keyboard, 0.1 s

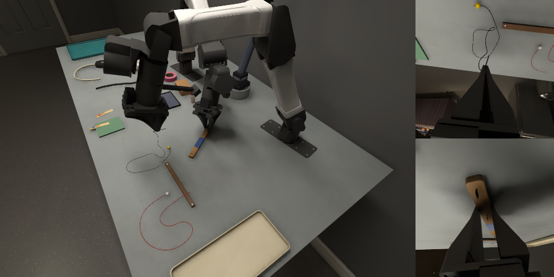R 12 517 560, -17 90 -41, 92 0 -39, 17. L -130 396 422, -32 94 -9, 41 5 -91, 1. Camera 1381, 1 72 70, 100 -2 0

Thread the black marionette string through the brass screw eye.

R> x4 L> d5 f11 w2 e5 l1 x1
